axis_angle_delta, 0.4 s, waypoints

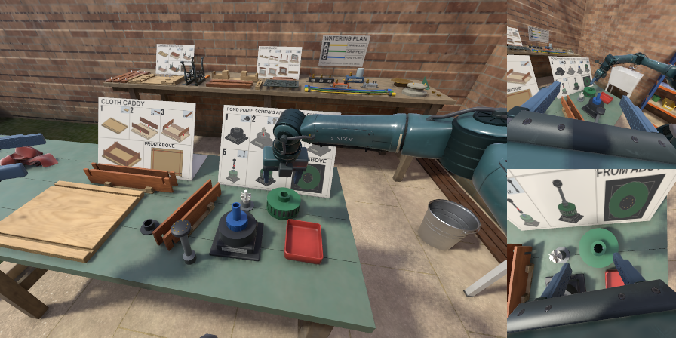R 586 -189 945, 32 -7 -95, -22 -98 0, 77. L 504 316 1142, 28 -96 -7, -96 -29 2, 110. Base. Camera 115 -16 1340, 80 -15 -59, -19 -98 0

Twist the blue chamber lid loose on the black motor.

right position: -5.2 9.4 3.7; rotation: 0.18 0.38 -0.91 27.8
left position: 0.0 0.0 0.0
